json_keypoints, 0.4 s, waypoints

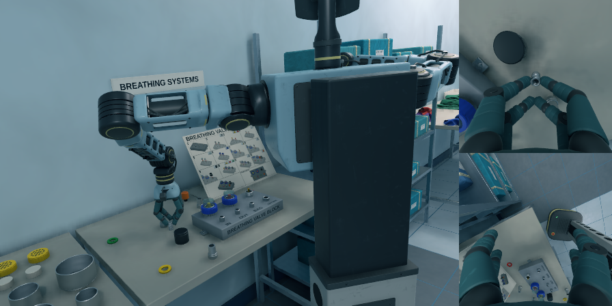R 434 -241 295, 0 0 -100, -99 -13 0, 112, tips 19 -66 131, 19 66 131, -19 66 131, -19 -66 131. L 304 452 52, 0 0 -100, 9 100 0, 11, tips 19 14 131, 19 -14 131, -19 -8 130, -19 5 130. Base. Camera -715 357 525, 96 -12 -25, -15 -99 -9
{"right": {"points": [434.2, -240.7, 414.7, 499.4, -232.4, 294.7, 368.8, -249.3, 294.8], "thumb": [18.6, -65.9, 131.1], "index": [18.6, 65.7, 131.2], "middle": [-18.6, 65.7, 131.2], "ring": [-18.6, -65.7, 131.2]}, "left": {"points": [303.9, 451.6, 172.3, 305.1, 467.7, 52.4, 302.2, 436.6, 52.3], "thumb": [18.8, 13.8, 130.7], "index": [18.6, -13.7, 131.1], "middle": [-18.6, -7.9, 130.3], "ring": [-18.6, 4.8, 130.0]}, "base": [0.0, 0.0, 0.000]}

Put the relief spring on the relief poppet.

{"right": {"points": [433.9, -240.9, 414.8, 499.2, -232.6, 294.8, 368.6, -249.4, 294.8]}, "left": {"points": [327.4, 398.0, 249.5, 330.1, 408.2, 129.5, 324.7, 388.9, 129.4], "thumb": [18.9, 9.6, 129.4], "index": [18.6, -6.9, 128.9], "middle": [-18.6, -3.1, 128.9], "ring": [-18.6, 0.8, 128.2]}, "base": [-0.1, -0.1, 0.000]}
